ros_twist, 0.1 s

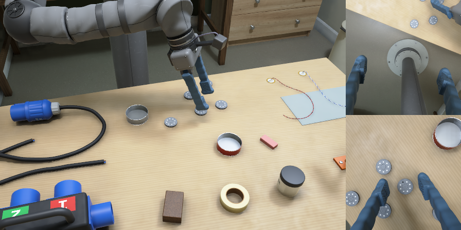R 570 21 56, 24 28 -93, 74 -67 0, 52. L 396 127 286, 0 0 -100, 0 -100 0, 124. Camera 1101 -325 589, -65 31 -69, 43 90 0

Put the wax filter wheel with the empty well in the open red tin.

right_twist: {linear: {x: 0.000, y: 0.000, z: 0.000}, angular: {x: 0.00, y: 0.00, z: 0.00}}
right_gripper: {position: 0.052}
left_twist: {linear: {x: 0.000, y: 0.000, z: 0.000}, angular: {x: 0.00, y: 0.00, z: 0.00}}
left_gripper: {position: 0.124}
